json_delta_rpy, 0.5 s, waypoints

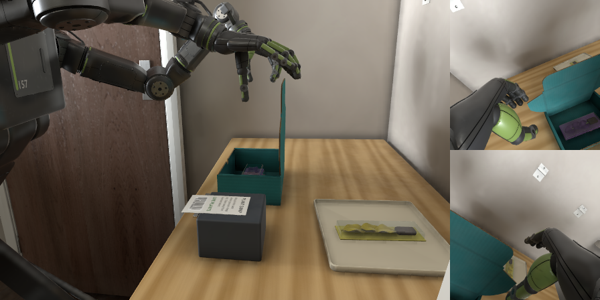R 630 -61 274, 40 -8 -91, 89 -20 41, 96, tips 15 -12 123, 21 101 126, 4 106 125, -13 107 122, -28 104 102. L 635 217 269, -3 -35 -94, -99 17 -4, 47, tips 15 -16 124, 21 -78 125, 4 -78 125, -12 -79 122, -27 -81 109. Base. Camera 551 -797 347, -3 96 -28, 100 2 -3

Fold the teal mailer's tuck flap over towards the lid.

{"right": {"position": {"x": 48.4, "y": 70.6, "z": 22.1}, "rotation": {"roll": -2.4, "pitch": -5.8, "yaw": 2.2}, "thumb": {"thumb_x": 0.2, "thumb_y": 0.1, "thumb_z": 0.8}, "index": {"index_x": 0.2, "index_y": 4.2, "index_z": -1.9}, "middle": {"middle_x": 0.1, "middle_y": 0.2, "middle_z": 0.0}, "ring": {"ring_x": 0.1, "ring_y": -0.7, "ring_z": 0.1}, "little": {"little_x": -0.3, "little_y": -0.2, "little_z": -0.2}}, "left": {"position": {"x": 55.7, "y": -58.8, "z": 27.1}, "rotation": {"roll": -2.1, "pitch": -0.1, "yaw": -1.0}, "grip": 0.50, "thumb": {"thumb_x": 0.1, "thumb_y": 1.0, "thumb_z": 0.1}, "index": {"index_x": 0.0, "index_y": -0.6, "index_z": 0.0}, "middle": {"middle_x": 0.0, "middle_y": 0.1, "middle_z": 0.1}, "ring": {"ring_x": -0.1, "ring_y": -0.3, "ring_z": 0.0}, "little": {"little_x": 0.0, "little_y": 0.2, "little_z": 0.3}}, "base": {"forward": 0.1, "left": 0.0, "turn_left": 0.0}}
